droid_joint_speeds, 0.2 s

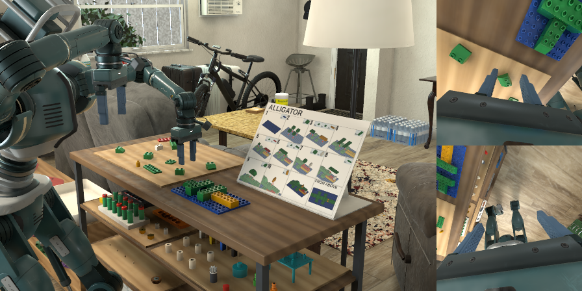R joints 124 39 -89 116 -56 98 -101, 331 -120 327, 0 0 -100, 0 -100 0, 110. L joints 103 66 -117 111 -91 74 14, 411 319 73, 0 0 -100, -51 -86 0, 46. Torso joints 385. Base. Camera 825 -1292 590, -18 95 -27, 98 18 -1

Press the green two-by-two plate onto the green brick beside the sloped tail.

[0.00, 0.00, 0.00, 0.00, 0.00, 0.00, 0.00, 0.00, 0.07, 0.78, -0.01, 0.26, -0.16, 0.16, -0.30, 0.58, 0.000, 0.000, 0.000, 0.00]
